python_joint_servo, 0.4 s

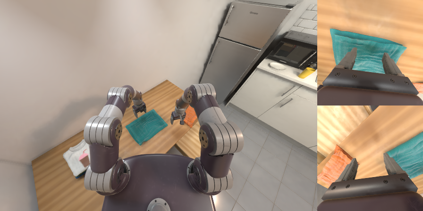R joints -6 29 46 80 0 25 -9, 445 -148 905, 0 0 -100, -26 97 0, 76. L joints -4 43 40 59 0 39 -136, 523 153 898, -1 0 -100, 64 -77 -1, 75. Torso joints 790. Base. Head 0 52. Camera 19 0 1659, 61 0 -79, 0 -100 0
right.servo_j([-0.107, 0.504, 0.803, 1.398, -0.005, 0.436, -0.154])
right.gripper.move(0.076)
left.servo_j([-0.078, 0.751, 0.701, 1.025, -0.001, 0.672, -2.368])
left.gripper.move(0.075)
torso.move(0.790)
base.move(0.000, 0.000, 0.000)
head.move(-0.001, 0.906)

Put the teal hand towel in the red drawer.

right.servo_j([-0.310, 0.542, 0.811, 1.383, -0.004, 0.408, -0.113])
left.servo_j([-0.079, 0.787, 0.705, 1.007, -0.003, 0.644, -2.378])
